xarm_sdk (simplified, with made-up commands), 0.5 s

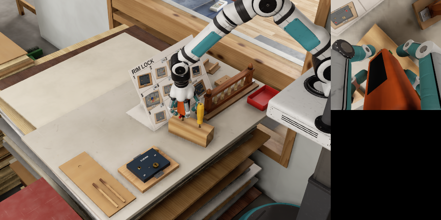R 502 299 143, 2 -15 -99, -100 -7 -1, 64, tips 0 -40 147, 38 -12 146, 23 32 146, -23 33 146, -38 -12 146. Base. Camera -427 1341 1303, 54 -54 -64, -71 -71 0
arm.set_servo_cartesian([502.4, 298.8, 142.8, -179.6, -8.9, -85.8])
arm.set_gripper_position(343)
arm.move_thumb(0.0, -40.3, 146.6)
arm.move_index(38.1, -12.1, 146.3)
arm.move_middle(23.1, 32.0, 146.4)
arm.move_ring(-23.1, 32.6, 146.2)
arm.move_little(-37.8, -12.1, 146.3)
base.move(0.0, 0.0, 0.0)

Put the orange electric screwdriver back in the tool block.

arm.set_servo_cartesian([502.6, 299.0, 195.8, -179.5, -8.9, -85.8])
arm.set_gripper_position(342)
arm.move_index(38.7, -12.5, 146.5)
arm.move_middle(22.7, 31.9, 146.6)
arm.move_ring(-22.7, 33.3, 146.2)
arm.move_little(-38.6, -12.0, 146.3)
base.move(0.0, -0.2, 0.0)
